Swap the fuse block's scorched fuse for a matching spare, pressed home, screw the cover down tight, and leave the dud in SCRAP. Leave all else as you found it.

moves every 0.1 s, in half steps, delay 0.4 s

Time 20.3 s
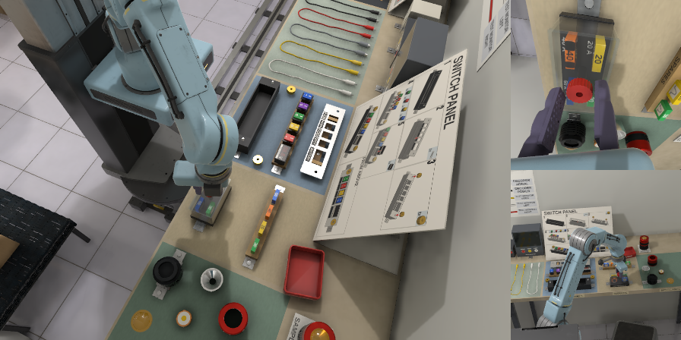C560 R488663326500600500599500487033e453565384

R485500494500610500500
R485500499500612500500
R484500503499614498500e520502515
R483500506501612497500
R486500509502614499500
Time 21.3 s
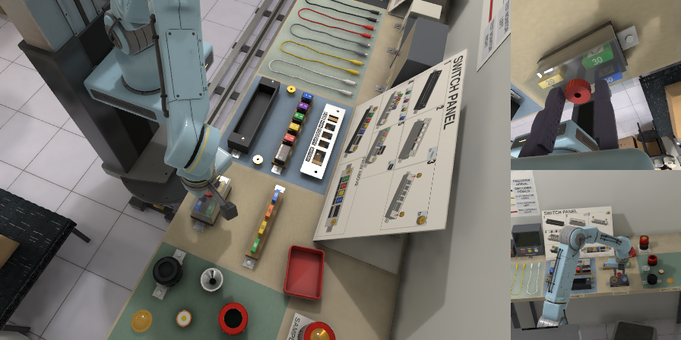C560 R481663323500600500433500426033e468568392

R501500504500514500500
hold
R498500501500498500500
R499500498500478500494
R500500494500450500500
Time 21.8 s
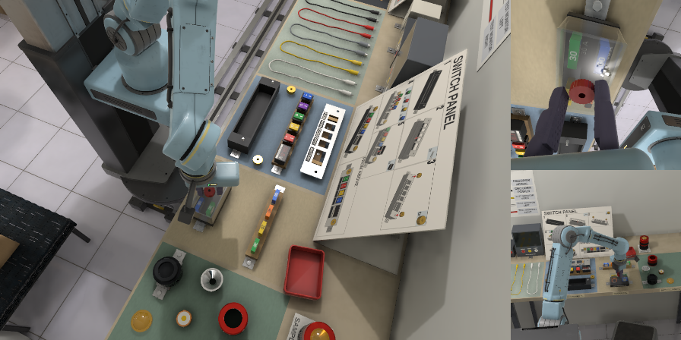C560 R481663326500600500400500495025e476570397

R501500491500422500500
R503500491498400501500
R505500490498388501500
R508500491501386502500
R508500493501386502500
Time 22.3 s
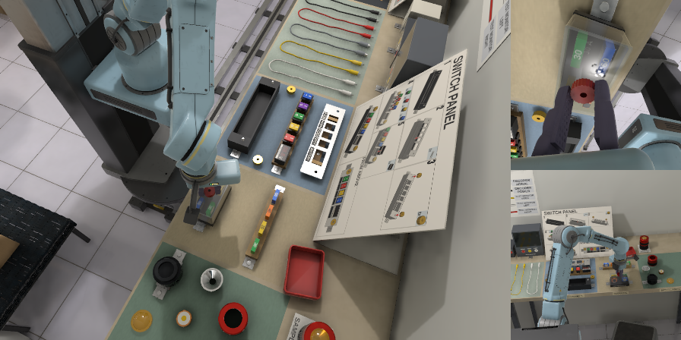C560 R481663326500600500402500478024e475569396

R511500494498386501500
R510500499498386501500
R511500501499386503500
R509500503499388503500e467494483
R510500505500388500500
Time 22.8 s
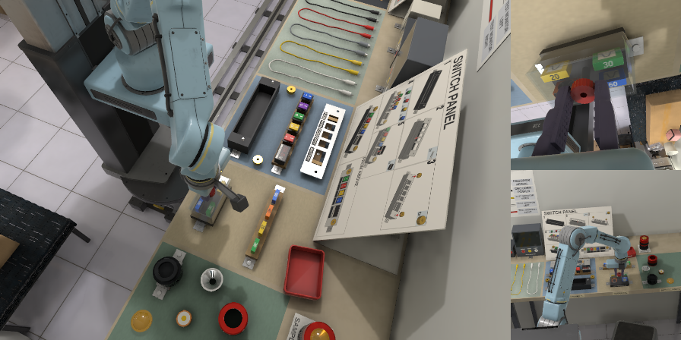C560 R483663324500600500469500405024e466567391

R506500506500386500500
R505500509499386503500
R503500510499386503500
R501500510501388502500
R499500509501386502500
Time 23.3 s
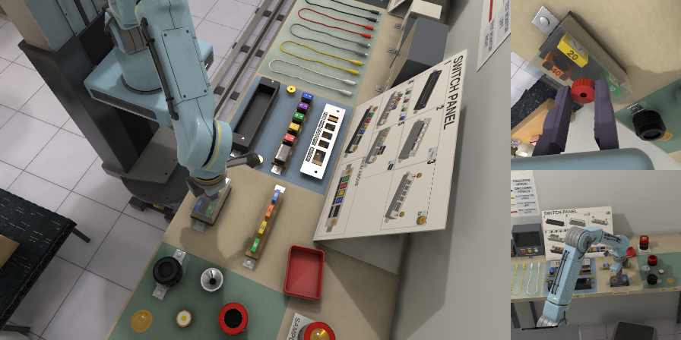C560 R486663324500600500569500428024e457566386

R497500509499386503500
R494500508498384501500
R492500507500388500500e462500487
R489500506501388502500e462502485
R489500504499390503500e464502486
